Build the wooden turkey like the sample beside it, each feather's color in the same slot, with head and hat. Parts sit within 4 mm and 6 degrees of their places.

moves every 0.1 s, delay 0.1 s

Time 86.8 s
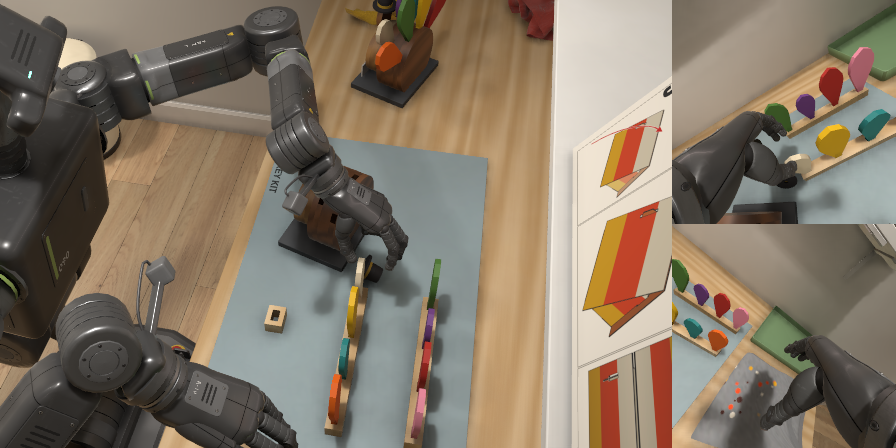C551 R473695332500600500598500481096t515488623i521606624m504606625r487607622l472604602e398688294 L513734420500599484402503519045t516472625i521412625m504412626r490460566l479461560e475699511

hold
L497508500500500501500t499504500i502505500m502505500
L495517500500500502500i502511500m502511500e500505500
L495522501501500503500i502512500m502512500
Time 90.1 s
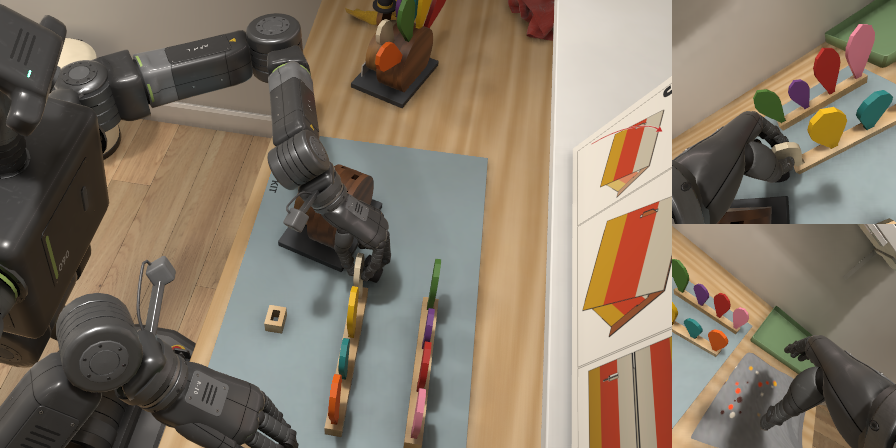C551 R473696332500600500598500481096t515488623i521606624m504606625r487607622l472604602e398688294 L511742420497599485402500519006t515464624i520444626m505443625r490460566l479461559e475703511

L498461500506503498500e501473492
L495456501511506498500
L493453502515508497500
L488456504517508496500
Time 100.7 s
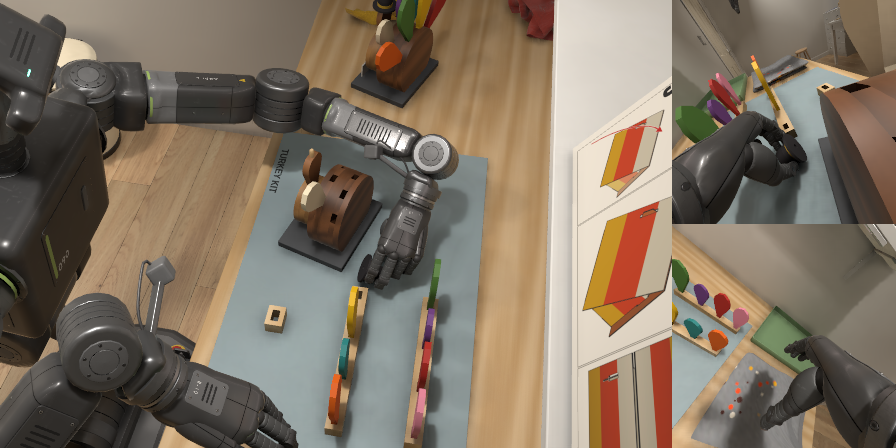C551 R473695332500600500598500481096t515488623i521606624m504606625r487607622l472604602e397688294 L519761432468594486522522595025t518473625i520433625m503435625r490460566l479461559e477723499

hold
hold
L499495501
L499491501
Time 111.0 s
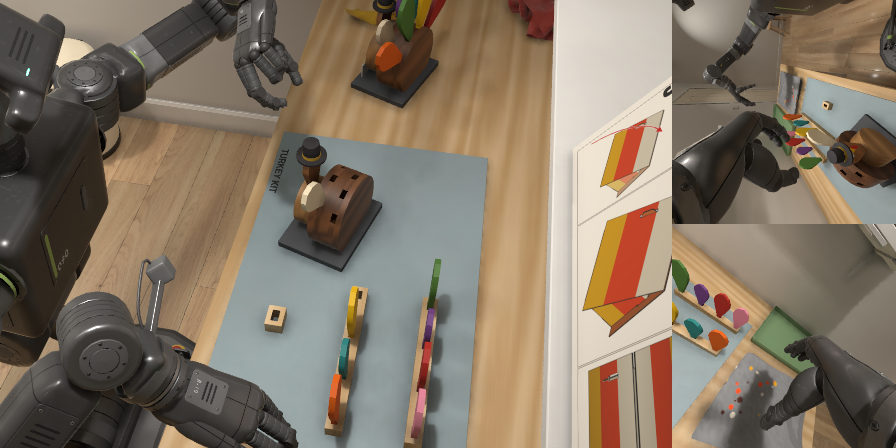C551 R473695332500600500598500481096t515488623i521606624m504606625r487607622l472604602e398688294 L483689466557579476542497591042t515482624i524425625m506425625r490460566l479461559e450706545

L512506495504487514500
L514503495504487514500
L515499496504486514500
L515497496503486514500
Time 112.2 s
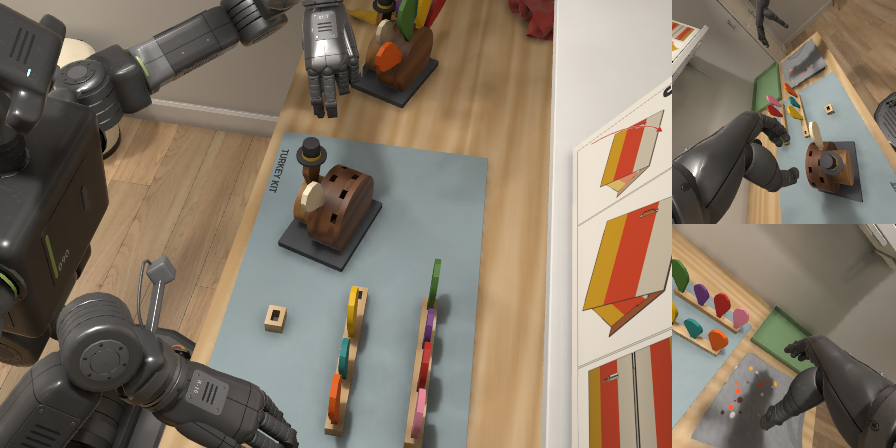C551 R473695332500600500598500481096t515488623i521606624m504606625r487607622l472604602e398688294 L498688462507600501491500600042t515482624i524425625m506425625r490460566l479461559e465697529

L511492499499495505500e505492491
hold
hold
hold
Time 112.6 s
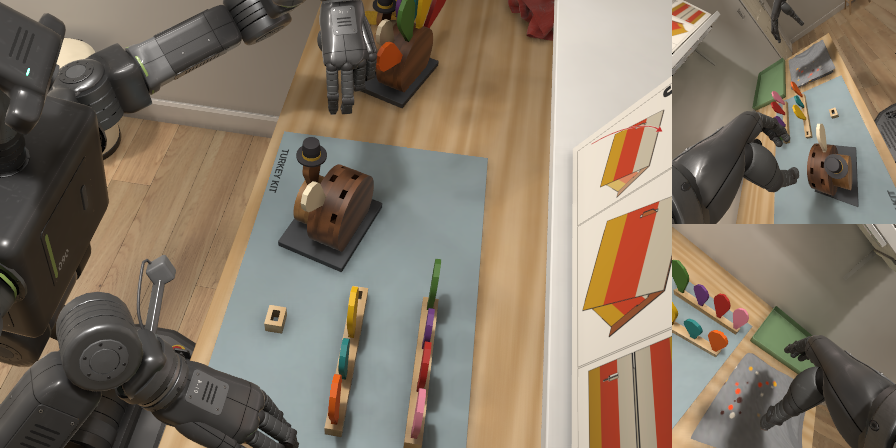C551 R473695332500600500598500481096t515488623i521606624m504606625r487607622l472604602e397688294 L502686462500600500485500599042t515482624i524425625m506425625r490460566l479461559e467694525

hold
L499499500
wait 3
Le497497504
Le493489508
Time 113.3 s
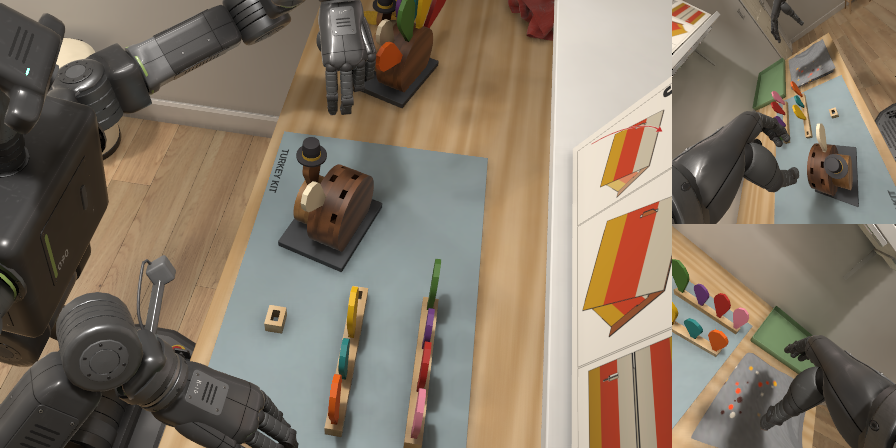C551 R473695332500600500598500481096t515488623i521606624m504606625r487607622l472604602e398688294 L502686462500600500485500599042t515482624i524425625m506425625r490460566l479461559e466693526

Le489483511
Le488481511
Le488482511
Re501502500 Le488484509
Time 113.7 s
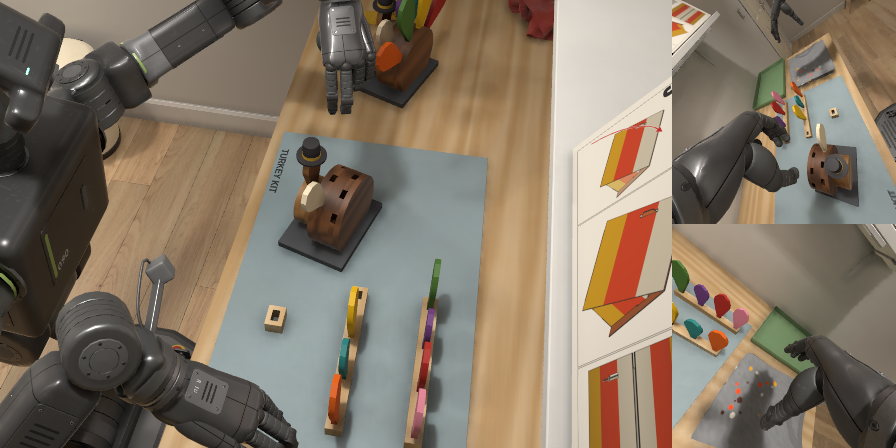C551 R473696332500600500598500481096t515488623i521606624m504606625r487607622l472604602e398688294 L501686462500600501485500599042t515482624i524425625m506425625r490460566l479461559e462687530

Le488481507
Le487481507
Le489483505
Le489483504
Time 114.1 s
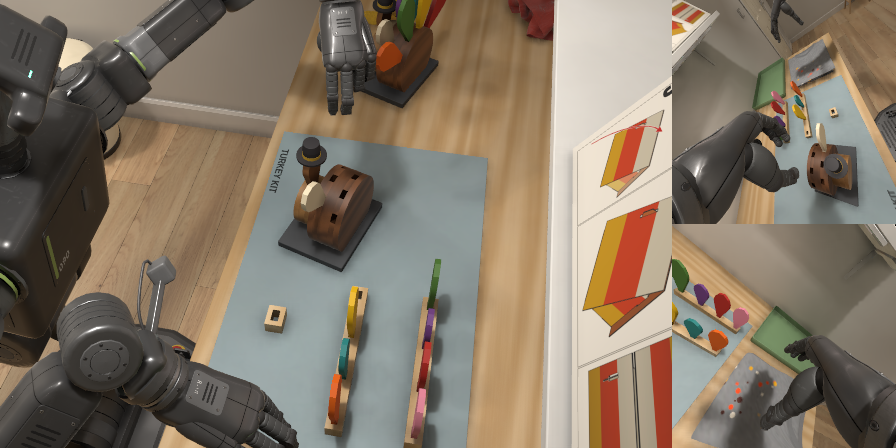C551 R473695332500600500598500481096t515488623i521606624m504606625r487607622l472604602e398688294 L502686462500600500485500599042t515482624i524425625m506425625r490460566l479461559e457679533

Le489485504
hold
hold
hold
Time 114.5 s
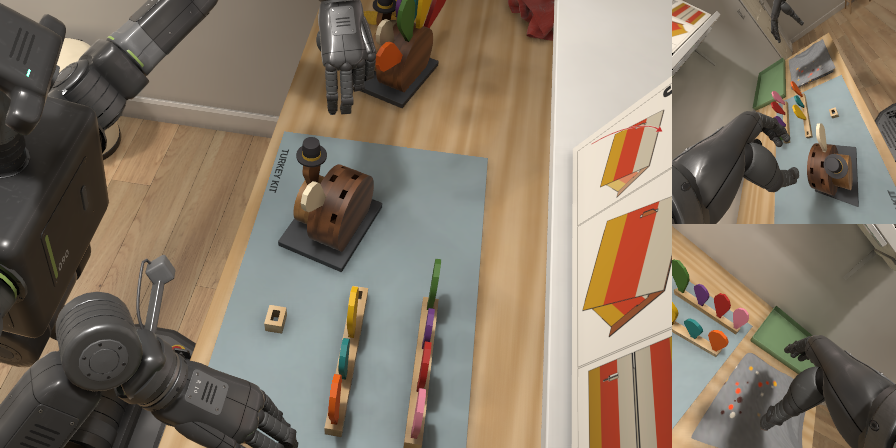C551 R473695332500600500598500481096t515488623i521606624m504606625r487607622l472604602e398688294 L502686462500600500485500599042t515482624i524425625m506425625r490460566l479461559e454675534

L505501490500497500500t500495500i500504500m501504500
L512503478500493500500i500505500m501505500
L518506464500488500500t500495500i500505500m500505500
L522507457500484500500t500496500i500502500m500502500
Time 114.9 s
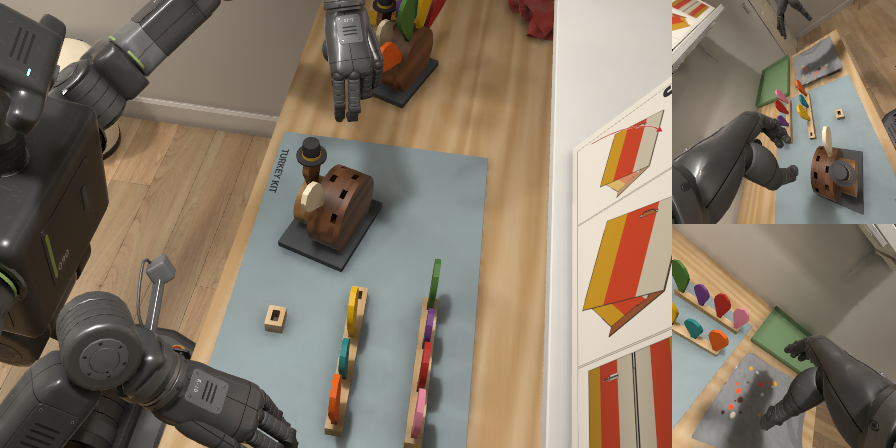C551 R473695332500600500598500481096t515488623i521606624m504606625r487607622l472604602e398688294 L505687456500600500479500598034t515478624i524429625m507429625r490460566l479461559e456675532

L525508452500481500500t501488497i499505499m500505498r500500498l500500498e516487469
L526508452500480500500t500498500i500501500m500501500r500501500l500500501e514484466
L525508451500479499500t499503500r500500501l500500501
L525509451500479499500t499506501m500498501r500500501
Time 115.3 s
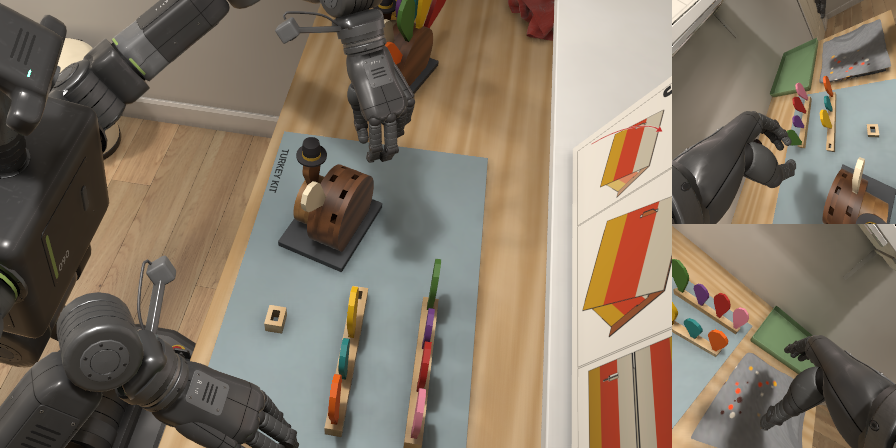C551 R473695332500600500598500481096t515488623i521606624m504606625r487607622l472604602e398688294 L515691437499600501454499589024t516471624i523432625m506432625r490460566l479461559e462670520

L525511451499479499500i500499500
L526512452499480499500
L526516453500480499500e510493449
L524519455500479499500e508495447
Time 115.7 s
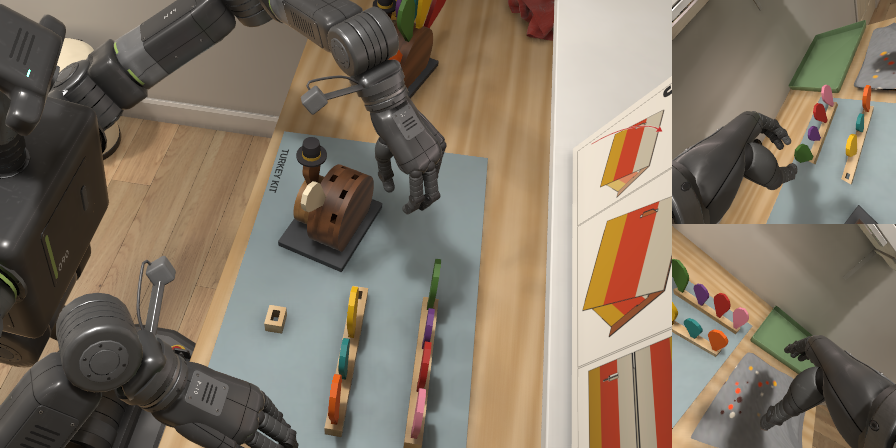C551 R473696332500600500598500481096t515488623i521606624m504606625r487607622l472604602e398688294 L527697415499600500429499570030t515476624i524431625m506431625r490460566l479461560e469665496

L522527458500479499500e506500450
L519534464499479499500e506505454
L515543473499479499500
L511550481500479499500
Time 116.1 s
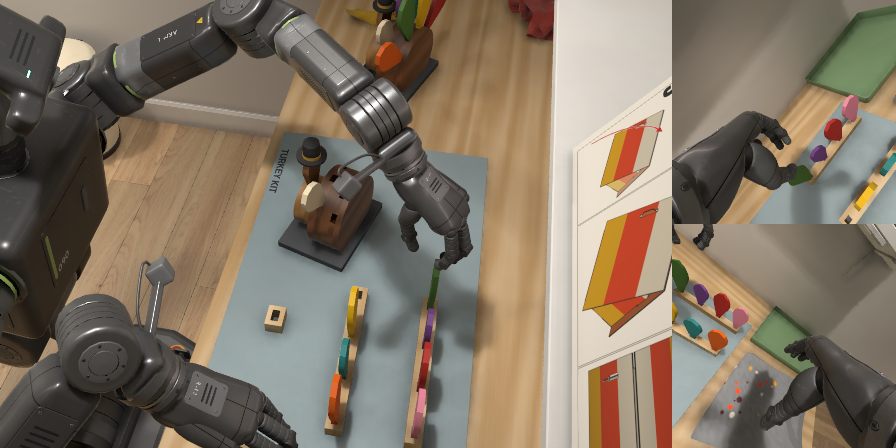C551 R473696332500600500598500481096t515488623i521606624m504606625r487607622l472604602e398688294 L535711399499600500411499547030t515476624i524431625m506431625r490460566l479461560e471666478

L507553489500480500500
L504552493500481500500e504515478
L501545497499485499500e503511483
L499537499500490499500e504514490
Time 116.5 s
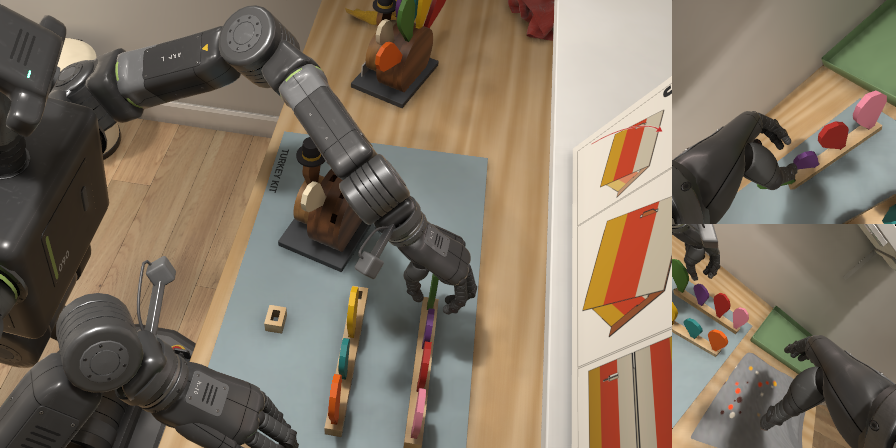C551 R473695332500600500598500481096t515488623i521606624m504606625r487607622l472604602e398688294 L538729395499600500403499524030t515476624i524431625m506431625r490460566l479461560e473671471

L499526502e506516498
L499518502e506516500
L500507501
hold
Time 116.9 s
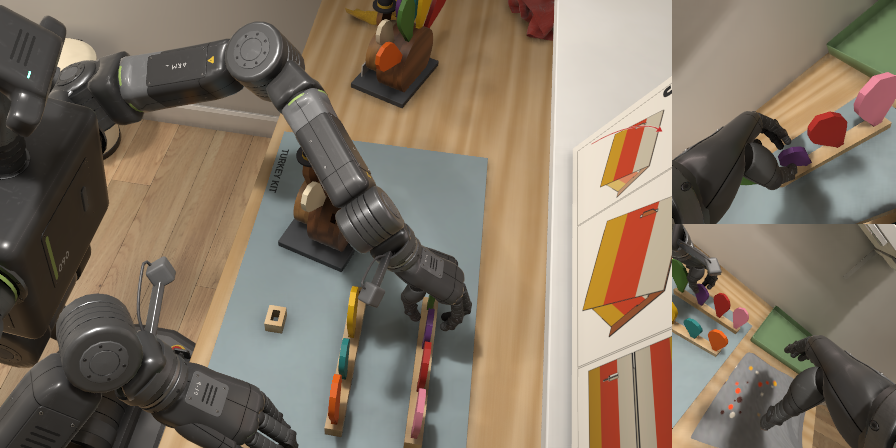C551 R473696332500600500598500481096t515488623i521606624m504606625r487607622l472604602e398688294 L538740395500600500402500519030t515476624i524431625m506431625r490460566l479461560e475677469

L499498501
hold
hold
hold
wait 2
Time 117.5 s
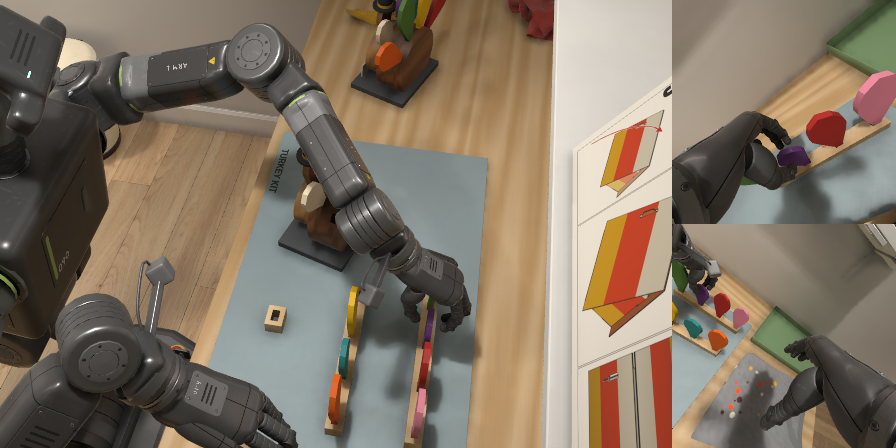C551 R473696332500600500598500481096t515488623i521606624m504606625r487607622l472604602e398688294 L538740395500600500402500519030t515476624i524431625m506431625r490460566l479461560e475677469

L500499502
hold
hold
L499498502
hold
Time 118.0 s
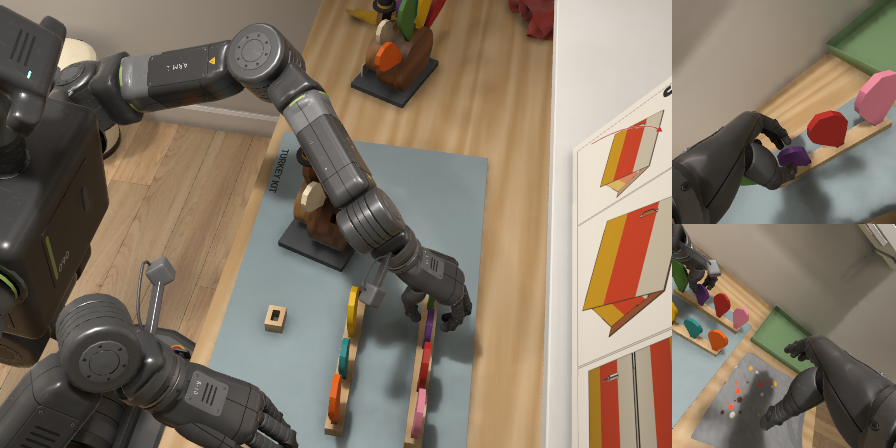C551 R473696332500600500598500481096t515488623i521606624m504606625r487607622l472604602e398688294 L538740396500600500402500519030t515476624i524431625m506431625r490460566l479461560e475677469

hold
L499499501t501488500i498507500m497508501
hold
Li498507500m498509500
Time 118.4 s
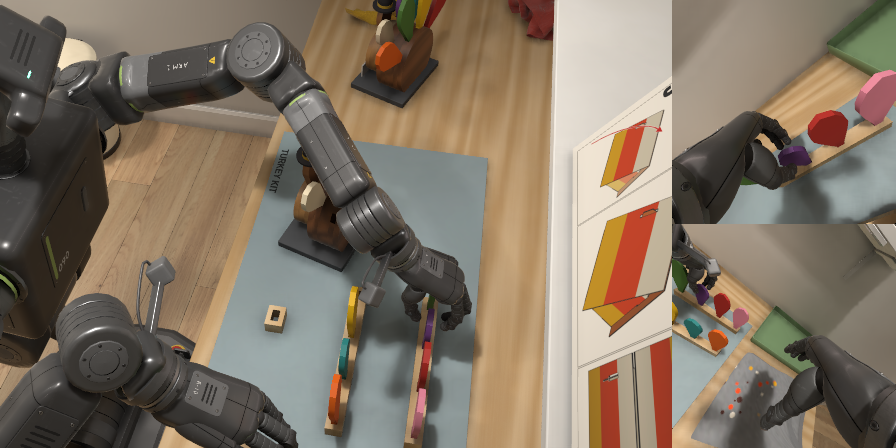C551 R473696332500600500598500481096t515488623i521606624m504606625r487607622l472604602e398688294 L538740396500600500402500519020t515470624i522435625m505435626r490460566l479461560e475677469

Li499507500m500506499
hold
hold
Lt500499500i500502500m500501500
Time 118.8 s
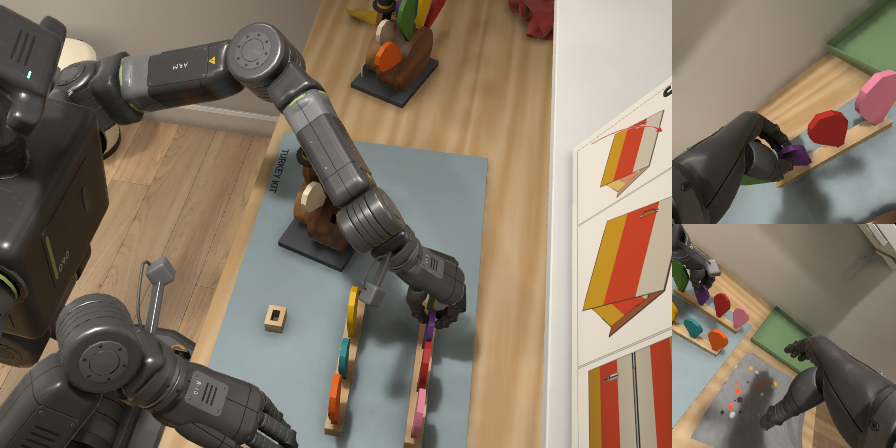C551 R473696332500600500598500481096t515488623i521606624m504606625r487607622l472604602e398688294 L538740396500600500402500519008t516464624i521442625m504442626r490460566l479461560e475677469

Lt500498500i500503500
Lt499496500
Lt499495500i500504499
Lt499495499
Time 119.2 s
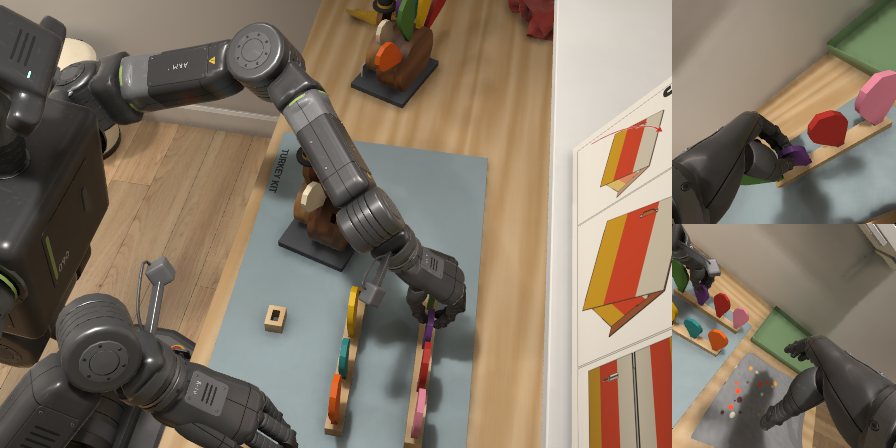C551 R473695332500600500598500481096t515488623i521606624m504606625r487607622l472604602e398688294 L538740396500600500402500519007t516464625i521443626m504442626r490460566l479461560e475677469

Lt499494498i499502498m500502499
Li499500499
L499496501
L499491501
